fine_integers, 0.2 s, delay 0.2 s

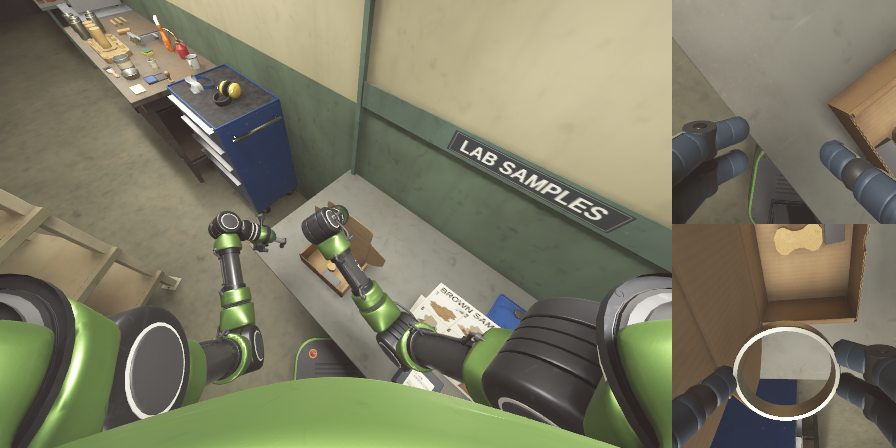R 506 21 295, 28 14 -95, -72 69 -11, 58, tips 0 -37 145, 12 37 146, -12 38 146. L 490 245 186, 15 -8 -99, 7 -99 10, 44, tips 0 31 146, 12 -30 146, -12 -30 147. Base. Head 0 58. Camera 102 1 974, 53 0 -85, 0 -100 0
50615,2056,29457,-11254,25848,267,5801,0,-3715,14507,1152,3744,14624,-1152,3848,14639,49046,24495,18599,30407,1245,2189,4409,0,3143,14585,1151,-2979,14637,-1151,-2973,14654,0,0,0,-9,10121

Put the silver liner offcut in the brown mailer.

52488,5303,17667,-15032,26490,-24,4333,0,-2140,14216,1151,2369,14432,-1152,2487,14448,49053,24488,18595,30413,1243,2192,4403,0,3137,14590,1152,-2932,14665,-1152,-2982,14647,-5,-3,-2,-2,10122
